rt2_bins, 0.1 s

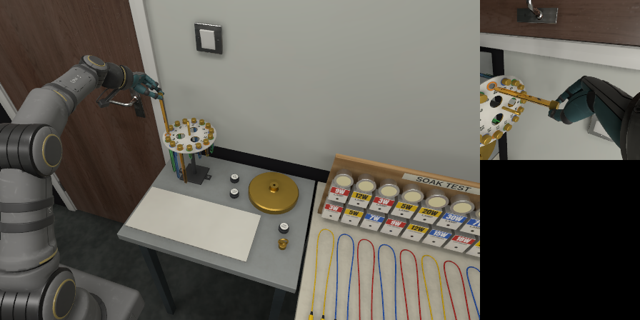R 655 65 358, 28 -69 -67, 94 35 3, 3, tips 13 27 104, 13 51 105, 5 34 54. Base. Camera -36 -402 847, 69 21 -69, 30 -95 1

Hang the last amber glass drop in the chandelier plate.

0 128 128 120 128 128 128 255 128 128 128 128 128 128 128 128 128 128 128 128
